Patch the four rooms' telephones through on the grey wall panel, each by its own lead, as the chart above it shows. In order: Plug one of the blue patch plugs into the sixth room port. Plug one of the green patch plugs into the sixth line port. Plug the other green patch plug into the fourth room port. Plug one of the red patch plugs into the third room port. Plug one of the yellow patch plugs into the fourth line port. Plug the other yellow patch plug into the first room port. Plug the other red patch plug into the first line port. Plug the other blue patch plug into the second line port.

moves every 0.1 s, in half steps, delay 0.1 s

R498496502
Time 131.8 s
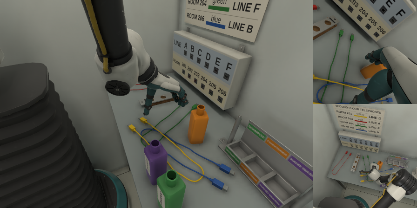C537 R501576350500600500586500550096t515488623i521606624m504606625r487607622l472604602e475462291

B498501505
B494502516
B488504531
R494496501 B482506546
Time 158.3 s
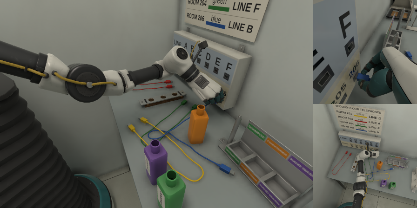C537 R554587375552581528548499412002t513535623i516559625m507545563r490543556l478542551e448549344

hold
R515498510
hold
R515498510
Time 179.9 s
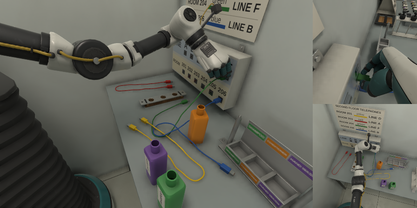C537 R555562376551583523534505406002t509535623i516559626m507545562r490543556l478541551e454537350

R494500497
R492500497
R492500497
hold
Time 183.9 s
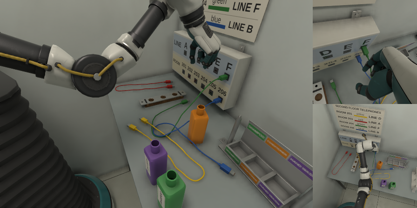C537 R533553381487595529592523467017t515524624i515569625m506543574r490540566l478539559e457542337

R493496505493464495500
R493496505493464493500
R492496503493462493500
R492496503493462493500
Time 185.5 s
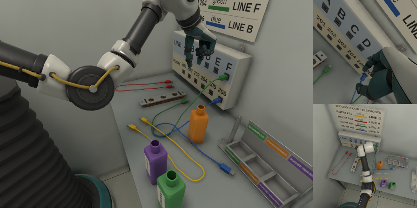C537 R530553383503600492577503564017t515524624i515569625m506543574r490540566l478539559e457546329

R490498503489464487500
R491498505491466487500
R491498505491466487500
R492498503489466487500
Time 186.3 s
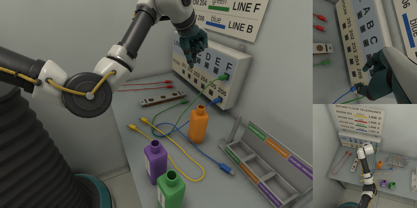C537 R529553385528595485539503592017t515524624i515569625m506543574r490540566l478539559e456548326

R492498501492466485500
R492498503490468483500
R492498503490468483500
R490500503490466483500
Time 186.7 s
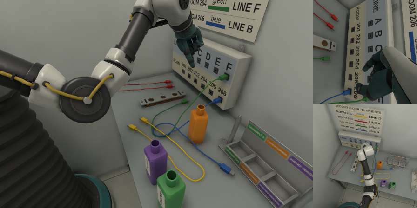C537 R528554385542590487516506598017t515524624i515569625m506543574r490540566l478539559e456549323

R492498503490466483500
R492500503490466483500
R492500501490466483500
R490500501492468483500
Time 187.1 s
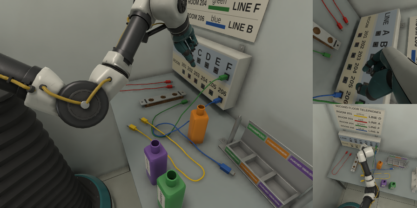C537 R527554386557582494490514598017t515524624i515569625m506543574r490540566l478539559e455550319

R490500503492468483500
R490502503492466483500
R492504503492466483500
R492508503492466481500
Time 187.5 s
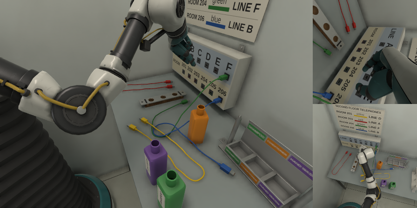C537 R526555387567574505469523592017t515524624i515569625m506543574r490540566l478539559e455551315

R489510505492468481500
R487516505494468483500
R485532506499466488500
R483552508505468493500
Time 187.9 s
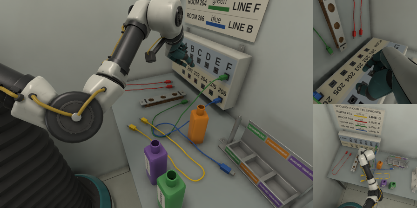C537 R525558389573566517453530583017t515524624i515569625m506543574r490540566l478539559e454552312

R481568512516482504500
R478578516522498515500
R480576518526508521500
R484574518526514523500
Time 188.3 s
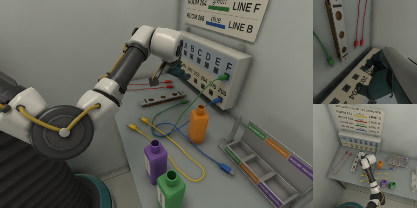C537 R520576393566567532445515582017t515524624i515569625m506543574r490540566l478539559e450556304

R492576517522514519500
R498578516517512512500
R503564512509508505500
R505542507
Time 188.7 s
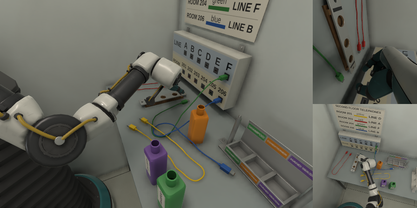C537 R520590396562570535451500587017t515524624i515569625m506543574r490540566l478539559e446560305

R502520502
hold
hold
R498496500
hold
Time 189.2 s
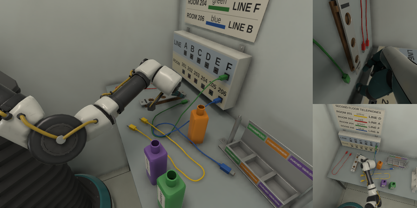C537 R521595396563570535452500588017t515524624i515569625m506543574r490540566l478539559e444561307

hold
hold
R504508504
R511520507
R517530510
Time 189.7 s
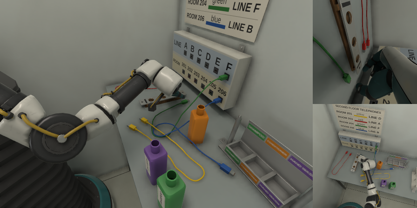C537 R522596397563570535452500588017t515524624i515569625m506543574r490540566l478539559e444562308

R521532512
R517532510498502500500
R511526507
R506520503
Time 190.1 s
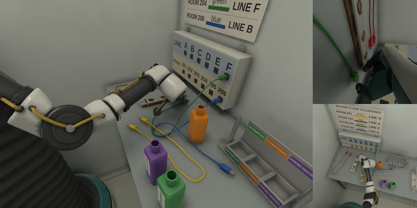C537 R526604399563570534452500588017t515524624i515569625m506543574r490540566l478539559e445561315

R502516502
R500508500
hold
hold
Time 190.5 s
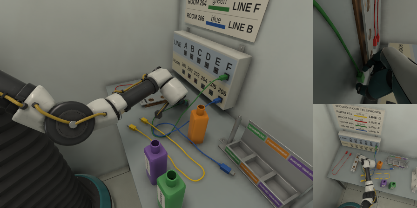C537 R527607399563570534452500588017t515524624i515569625m506543574r490540566l478539559e445561318

Rt500504500i500496500
hold
hold
Rt500503500i500496500
Rt500503500i500496500
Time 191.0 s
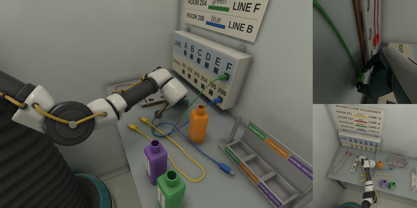C537 R527607399563570534452500588012t515528624i516566625m506543574r490540566l478539559e445561318

Ri500496500
Rt500503500i500496500
Rt500503500i500496500
Rt500503500i500495500
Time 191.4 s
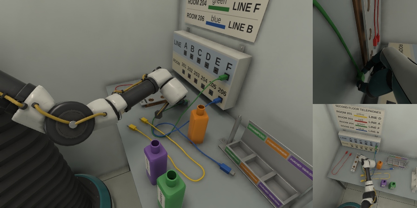C537 R527607399563570534452500588007t515531624i516562625m506544574r490540566l478539559e445561318

Rt500499500i500499500
Rt501510497i502489496m500500498r500500499l501500499
Rt502522492i504479491m500500497r500500497l501500497
Rt503530487i505472486
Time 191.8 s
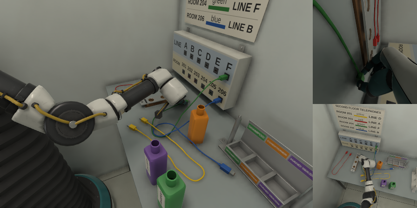C537 R527607399563570534452500588004t515532624i516559625m506544574r490540566l479539559e445561318

Rm500500497r500500497
Rm500500497r500500497l500500498
Rt504528488i504472486m500500497l501500498
Rt505528488m500500497r500500497l501501498
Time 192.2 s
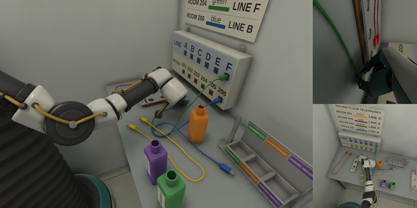C537 R527607399563570534452500588002t514534623i517558625m506544570r490540562l479540556e445561318

Rm500500497r500500497l500501498
R494488497
R487472494m500500497r500501497l500500498
R483450490502498500500
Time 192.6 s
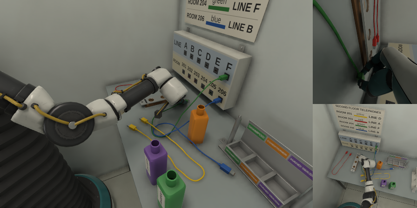C537 R526605399563570534453500588002t514534623i517558625m506544566r490540559l479541553e444561316

R481430486502500504500t506528488m500500497l500501498
R496424485502504504500
R521428490502508504500m500501498r500501499
R542442499502512502500
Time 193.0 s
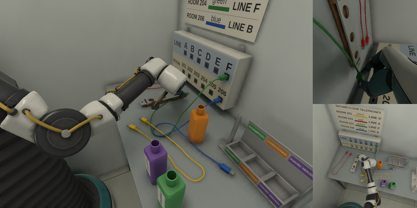C537 R525593396562571534454499589002t515534624i517558625m506544564r490541557l478541551e446560310

R549468510502512502500
R545488515502510500500r499501499
R536496516500506498500
R523498511500504498500
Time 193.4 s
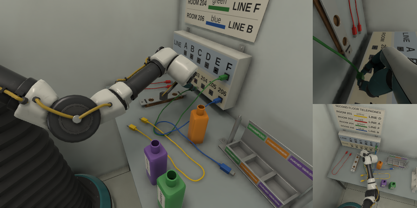C537 R536588398564571529461497592003t515534624i517558625m506545563r490542556l478542551e451555318

hold
hold
hold
hold
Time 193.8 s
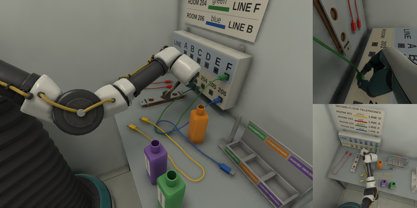C537 R537588399564571529462497592003t515534624i517558625m506545563r490542556l478542551e451554319

R498496500
R502496500504496500500
R504494500508494501500
R506494501
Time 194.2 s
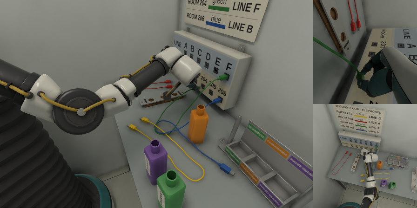C537 R538588399563570532460494591003t515534624i517558625m506545563r490542556l478542551e452553319

R504494502
R504494504
R504496504
R504496502t506529488i504473487r500501500
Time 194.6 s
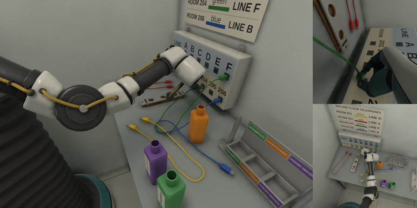C537 R540587400563570533459494591003t515534624i517558625m506545563r490542556l478542551e453552321

R504496502
R504496500
R506496503
R508496503
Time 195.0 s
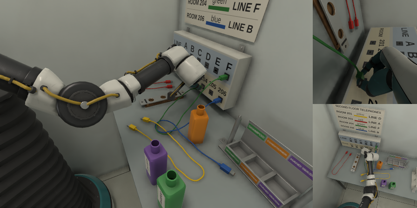C537 R541587400563570533459493591002t517534624i517559625m506545563r490543556l478542551e454551323

R498498500500500500500
hold
R500498500
hold
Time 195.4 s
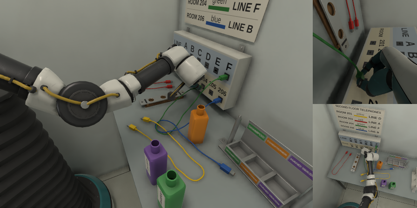C537 R540588400562571533459493591002t517535624i517559625m506545563r490543556l478542551e454551322

hold
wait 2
R502496500500500498500
R504496500
R506496501t503527488i505471486
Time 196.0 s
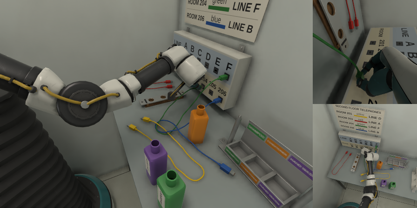C537 R541587400563570533459493591002t518535624i517559625m506545563r490543556l478542551e454551323

hold
R506498501
R508498503
hold
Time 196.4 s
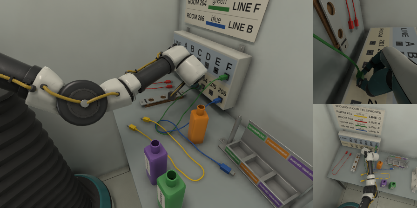C537 R541587401563570533459493591002t518535624i516559625m506545563r490543556l478542551e454551323

hold
hold
hold
R512496503
R516496504t502527488
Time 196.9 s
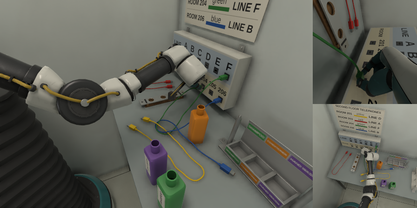C537 R541587401563571533459493591002t518535624i516559625m506545563r490543556l478542551e454550324

R518498502
R518498502
R516498502
R516496502
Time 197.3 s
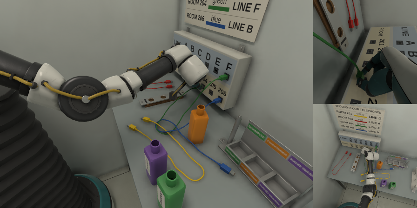C537 R542587401562571534459493591002t517535623i516559625m506545563r490543556l478542551e455549325

R518496502
R518496504
R518496504
R517496506
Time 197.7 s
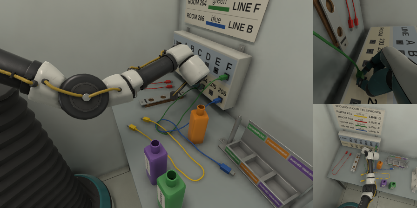C537 R542587401562571534458493591002t518535623i516559625m506545563r490543556l478542551e455548326

R519498508
hold
R517498508
hold
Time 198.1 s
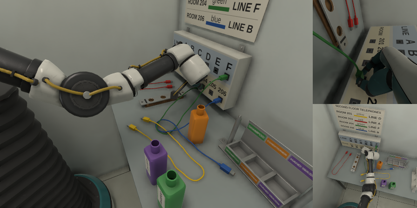C537 R543587401562571534458493591002t519535623i516559625m506545563r490543556l478542551e456548327

R517498508
hold
R517498508
hold
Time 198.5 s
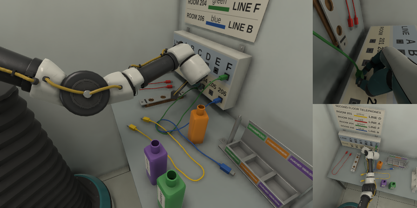C537 R543587401562571533458494591002t520535623i516559625m506545563r490543556l478542551e456547327

hold
R498500500500502498500
R494498499502502498500t499520492i504477490
R496498500t500507498i501492498
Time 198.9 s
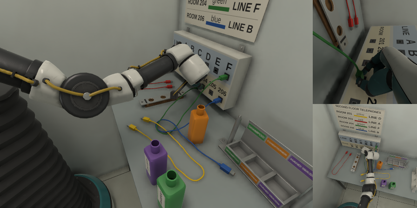C537 R543587401563571533459494591002t519535623i516559625m506545563r490543556l478542551e455549325

Rt501499500i500501500
Rt501497500i499503500
Rt501496500i500503500
hold
